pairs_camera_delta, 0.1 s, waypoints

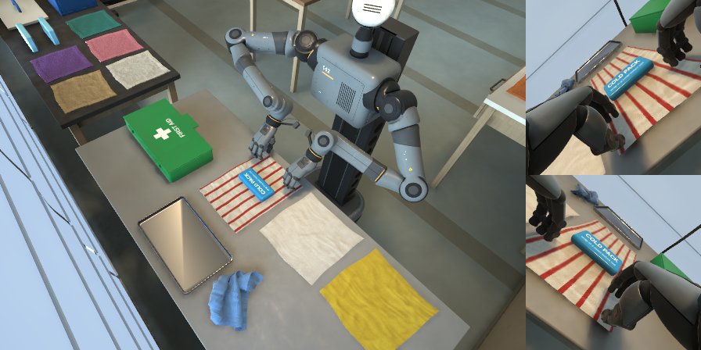R 6 -92 1407, -3 61 79, -73 53 -43, 33, tips 17 22 124, 26 71 125, 6 71 125, -15 72 121. L 124 22 1323, -4 60 80, 83 -42 36, 33, tips 17 -22 123, 26 -71 125, 6 -71 124, -15 -72 121. Base. Camera 1106, 3 -60 -80

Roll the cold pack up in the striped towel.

R: position x=+0 y=+6 z=+8 grip=-1 thumb thumb_x=+0 thumb_y=+0 thumb_z=+0 index index_x=+0 index_y=+0 index_z=+0 middle middle_x=+0 middle_y=-1 middle_z=+0 ring ring_x=+0 ring_y=+0 ring_z=+0 | L: position x=+0 y=+6 z=+8 grip=+1 thumb thumb_x=+0 thumb_y=+1 thumb_z=+0 index index_x=+0 index_y=+0 index_z=+0 middle middle_x=+0 middle_y=+1 middle_z=+0 ring ring_x=+0 ring_y=+0 ring_z=+0 | base forward=+0 left=+0 turn_left=+0.0
